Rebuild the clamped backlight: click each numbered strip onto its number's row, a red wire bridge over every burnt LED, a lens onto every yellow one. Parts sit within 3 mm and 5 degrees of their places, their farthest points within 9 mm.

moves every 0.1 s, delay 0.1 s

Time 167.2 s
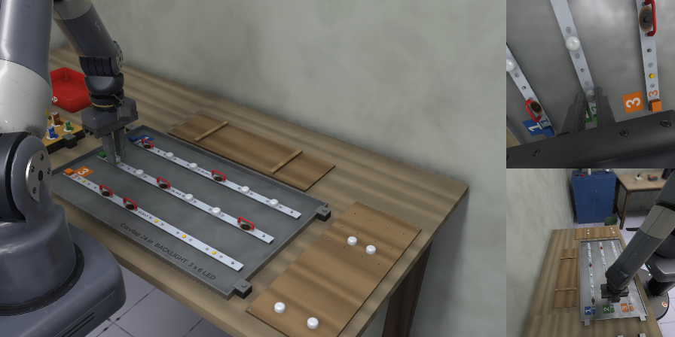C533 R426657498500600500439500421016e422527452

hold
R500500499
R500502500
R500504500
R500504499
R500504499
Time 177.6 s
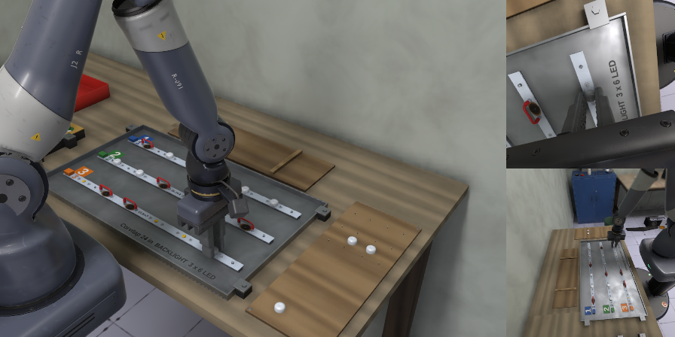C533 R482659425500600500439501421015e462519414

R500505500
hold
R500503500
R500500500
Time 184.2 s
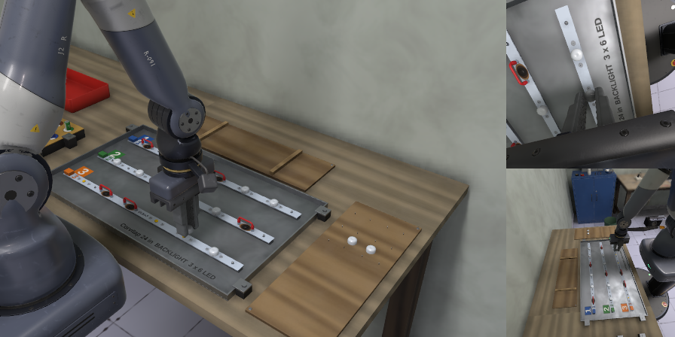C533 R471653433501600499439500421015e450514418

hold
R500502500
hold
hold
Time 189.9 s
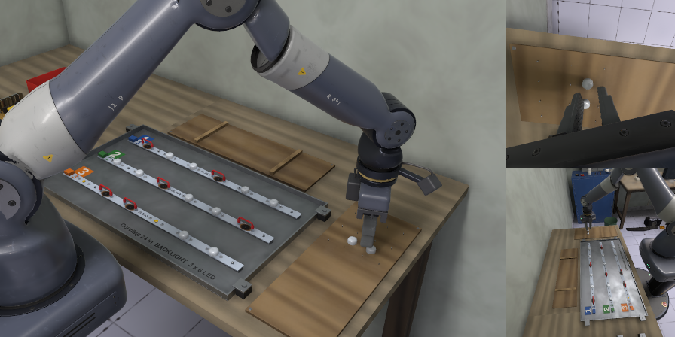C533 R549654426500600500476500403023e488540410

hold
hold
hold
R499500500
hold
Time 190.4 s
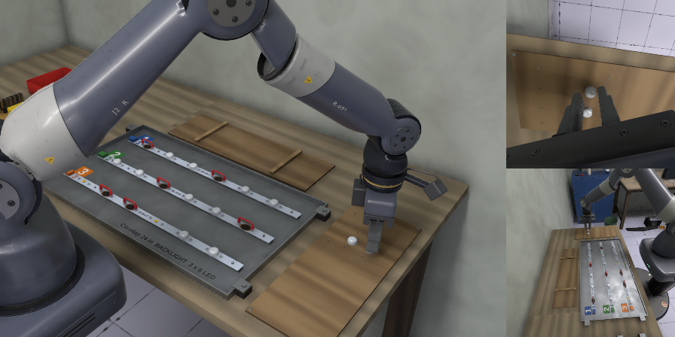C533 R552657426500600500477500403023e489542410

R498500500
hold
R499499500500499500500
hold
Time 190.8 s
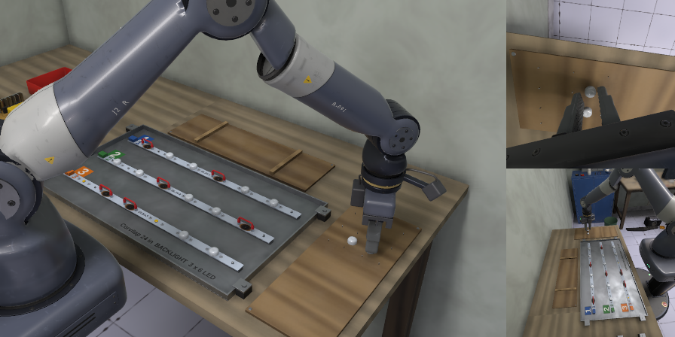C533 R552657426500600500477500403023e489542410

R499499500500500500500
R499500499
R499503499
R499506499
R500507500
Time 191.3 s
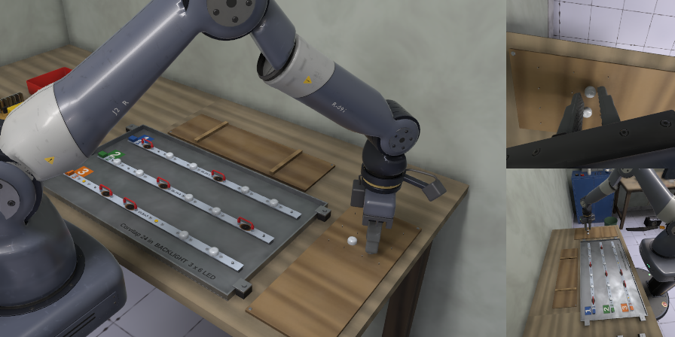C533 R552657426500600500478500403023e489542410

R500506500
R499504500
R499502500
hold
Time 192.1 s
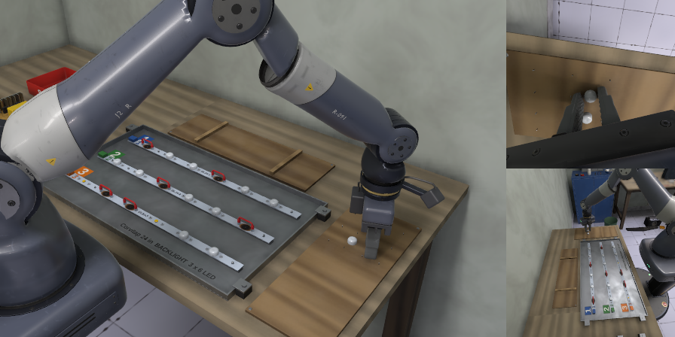C533 R552661426500600500478500403022e491544411

R500499500
R500498500
R499495500
R497490500
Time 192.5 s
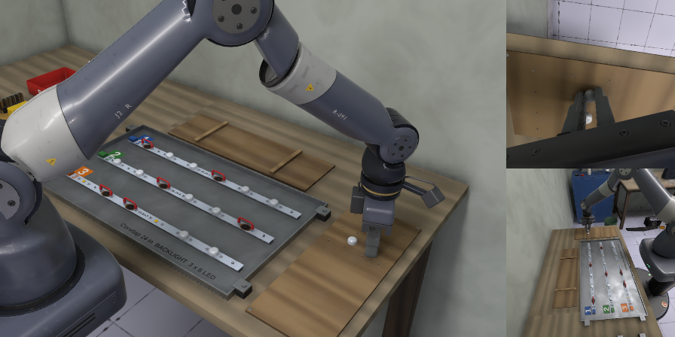C533 R552660426500600500478500403015e491544410

R491483501500502500500
R482479503500504500500
R468484506500505500500
R456491508500505501500
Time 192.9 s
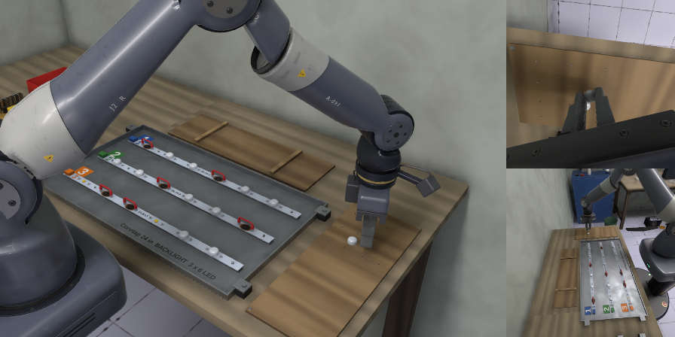C533 R548654427500600500475500403015e486539410

R450496510500506501500
R449498510500506500500
R450500509500506500500
R451500509500506501500
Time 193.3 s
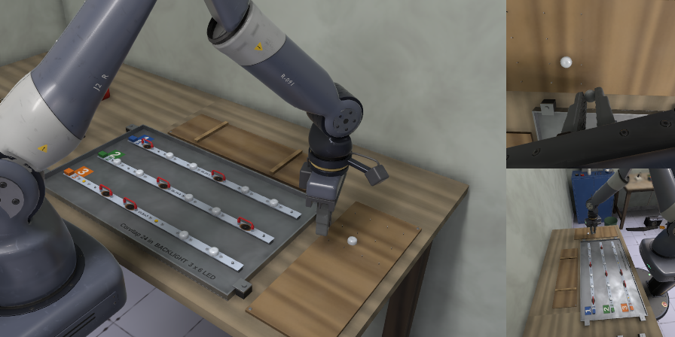C533 R528652431501600500467500406015e476528413

R451500510500506501500
R450499510501506500500
R451499509501505500500
R451500509500505501500
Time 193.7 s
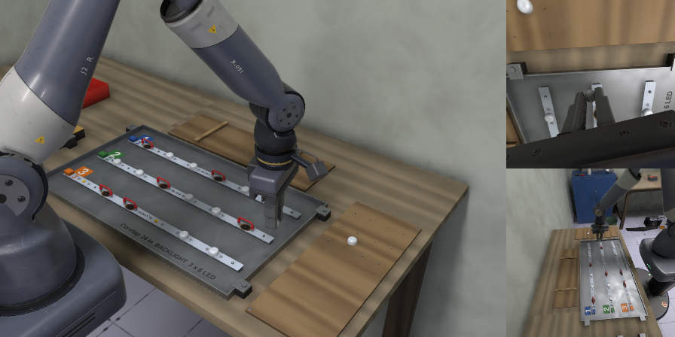C533 R509652435500600499459500409015e465521415

R450500510500506501500
R450500509500506501500
R450500509500506501500
R451500510500506501500
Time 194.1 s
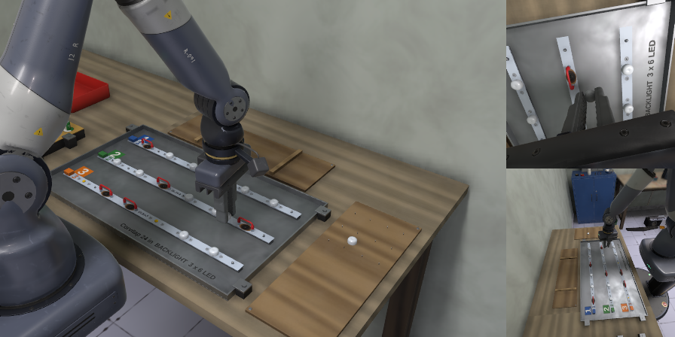C533 R485652440500600500450500413015e455516419

R452500509501506500500
R453501509501506500500
R458505508500505501500
R467510507500504501500
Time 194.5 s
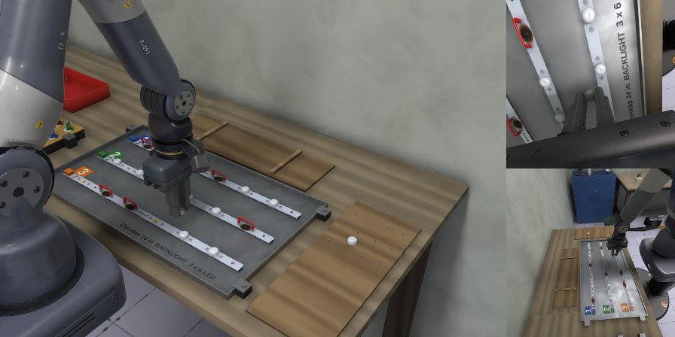C533 R464652445501600500443500418015e444514423

R481512504500503501500
R492511501500502501500
R498507500
hold
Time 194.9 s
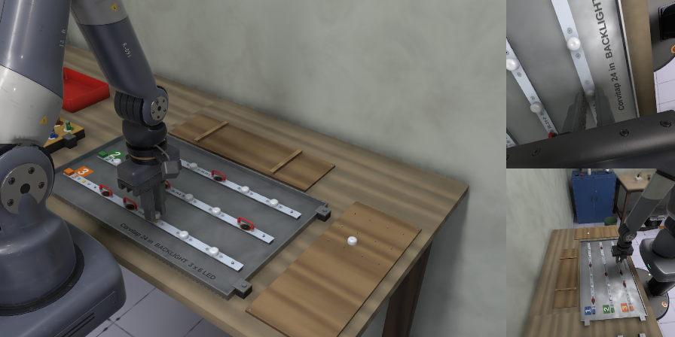C533 R454657447500600499439499421015e442516429

hold
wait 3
R501499499
hold
hold
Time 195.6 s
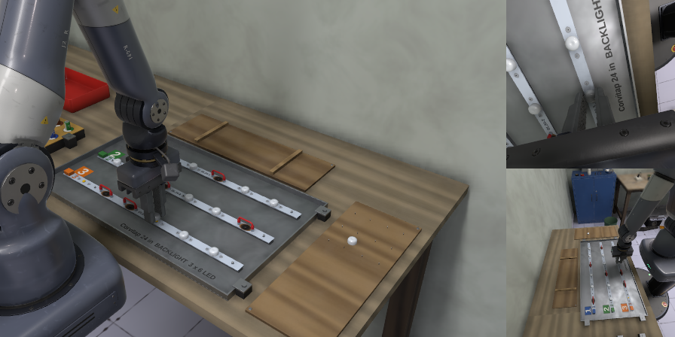C533 R454657447500600500439499421015e443516430

hold
R500502500
R500503500
R500504500
R500504500
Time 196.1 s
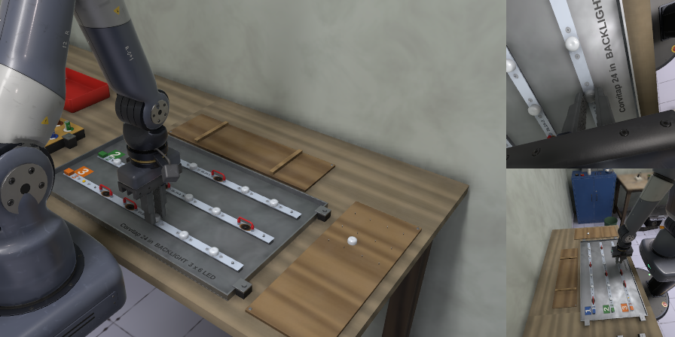C533 R454658447500600499439499421015e443517430

R500505499
R500505499
R500504499
hold
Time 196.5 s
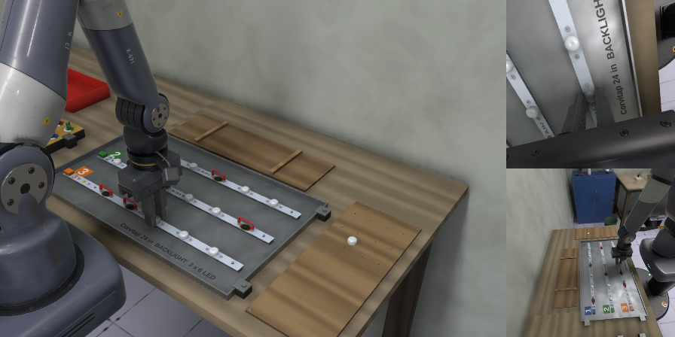C533 R454659447500600500439500421015e444518432

R500502499
R500499499
hold
R500498499
hold
hold
R500500499
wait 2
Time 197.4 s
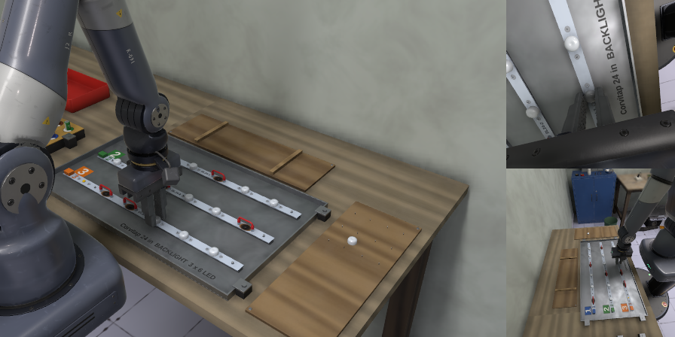C533 R454659447500600500439500421015e444518432

hold
R500500499500500500510
R500500499500500500509
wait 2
R500497500
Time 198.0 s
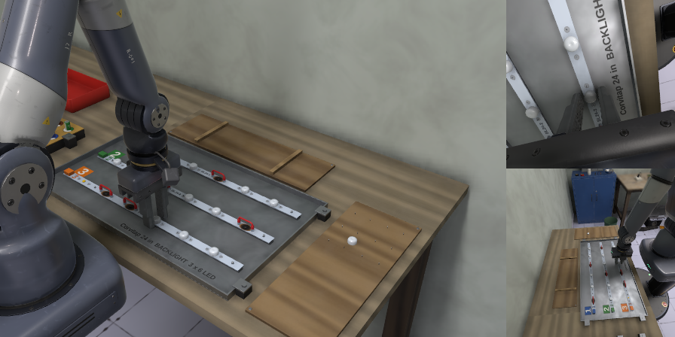C533 R454659447500600500439499421024e444518432

R500493500
R504488499500502500500
R513485497500505500500
R524485495500507500500
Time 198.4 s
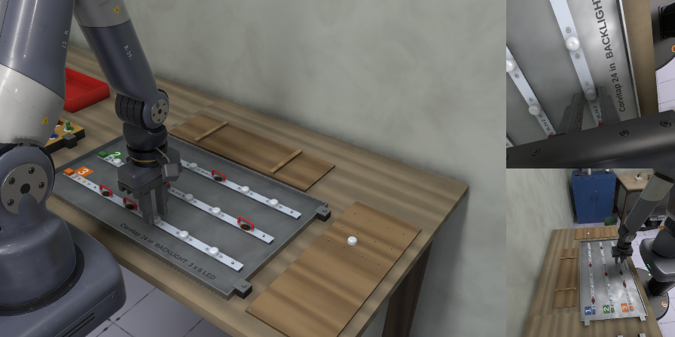C533 R455657447500600500438499422024e443516429

R537490494500510500500
R547496493500511500500
R550499492500512500500
R550500491500512500500
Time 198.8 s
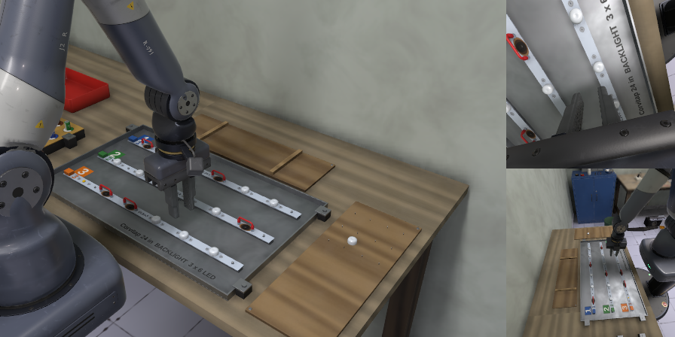C533 R467652445500600500429500430024e448515422

R550500491500512499500
R549500492500511499500
R550499492500511499500
R549499492500511500500
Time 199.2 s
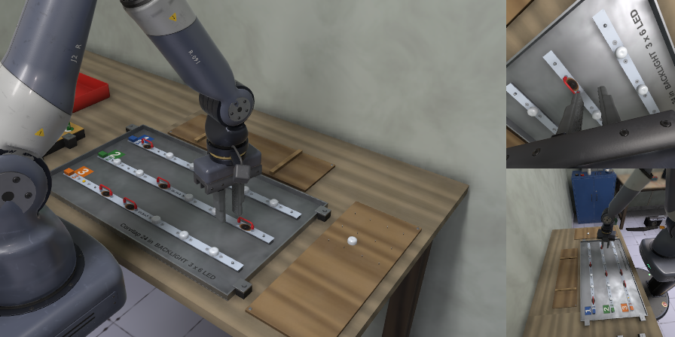C533 R489652441499600500417500444024e459518419

R549500492499512500500
R550500492499512499500
R549499492500512499500
R550499492500512499500
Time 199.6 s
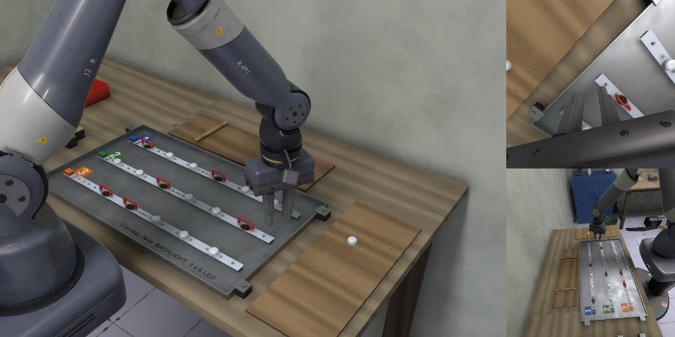C533 R511652438499600500409499459024e469524416

R549500492500511499500
R547501493500511499500
R541504494500510500500
R532507495500509500500
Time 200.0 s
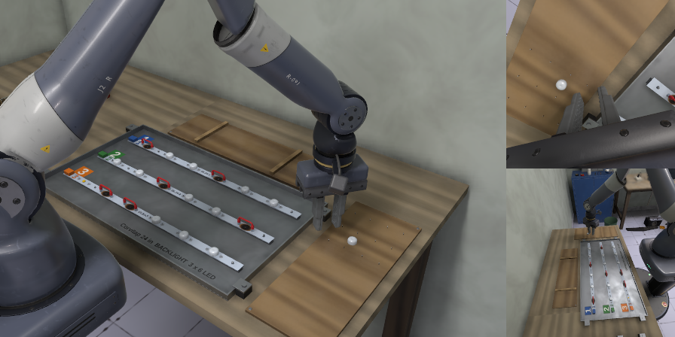C533 R535653434500600500403500478024e480532414

R519509497501506499500
R508508498501504499500
R501504499
hold
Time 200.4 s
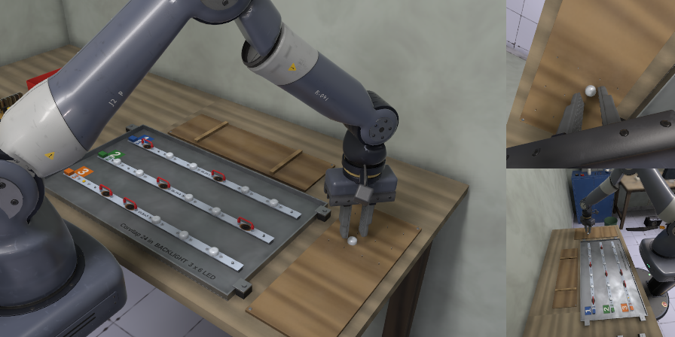C533 R545656432500600500401500487024e486539413

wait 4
R499499500
hold
hold
R499503500
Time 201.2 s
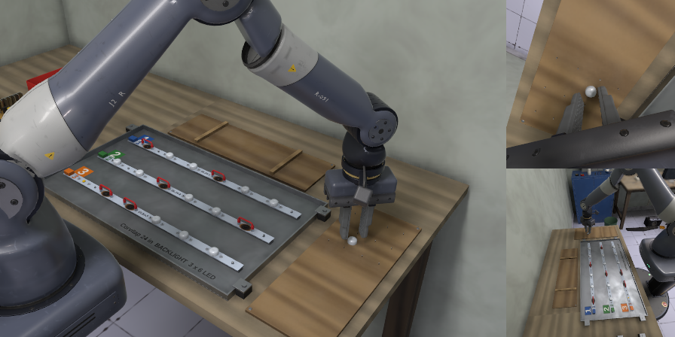C533 R545657432500600500401500488024e486539413

R499506500
R499507500
R499506499
R499505499
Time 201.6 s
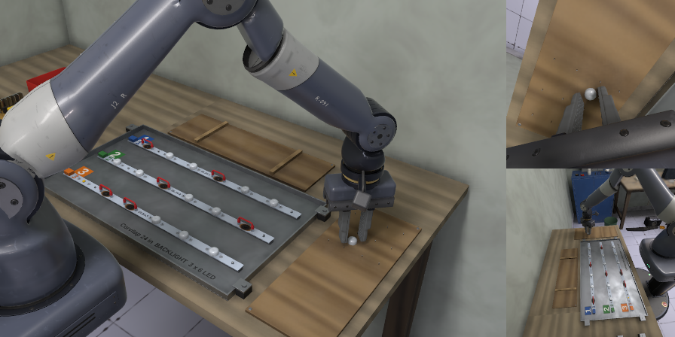C533 R544659432500600500401500488024e487540414

hold
R500501500
R500500500499500500476
hold
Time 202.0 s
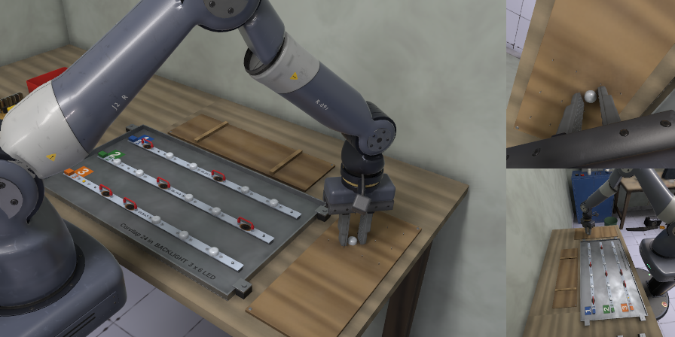C533 R545661432500600500401500488024e487541414

hold
hold
R499498500
R499495500
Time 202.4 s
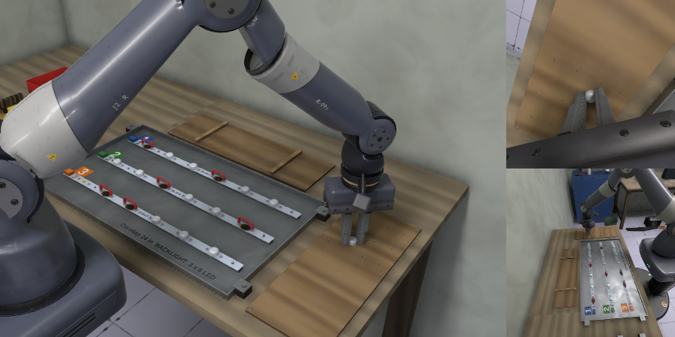C533 R545660432500600499401500488015e487541414

R498490500
R492483502501498500500
R484479505501495500500
R469483510500493500500
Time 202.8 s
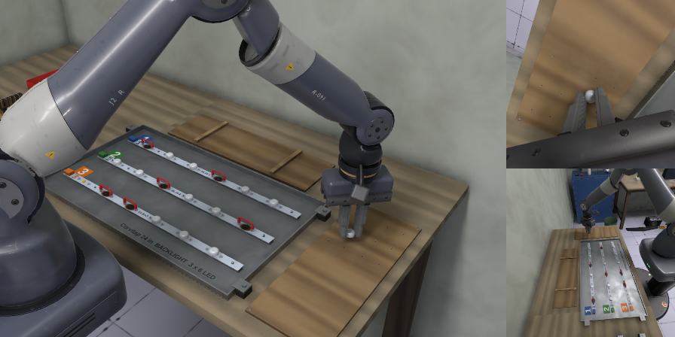C533 R542655433500600500401500486015e485538414

R456491514499493500500
R449496517500492500500
R448499518500492500500
R449500517500492501500
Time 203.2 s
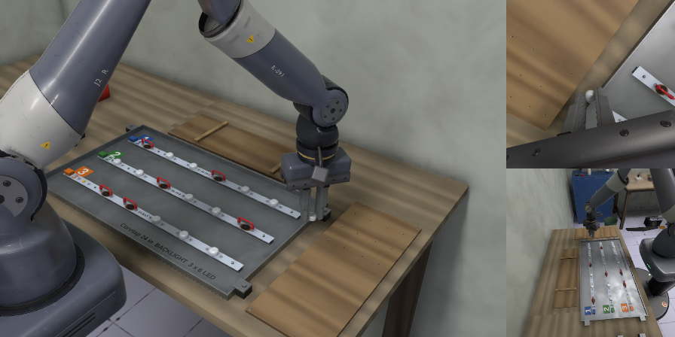C533 R524652440501600500403501474015e475529416

R449499517500492501500
R449499517500492500500
R450500517500492500500
R450500517501492501500
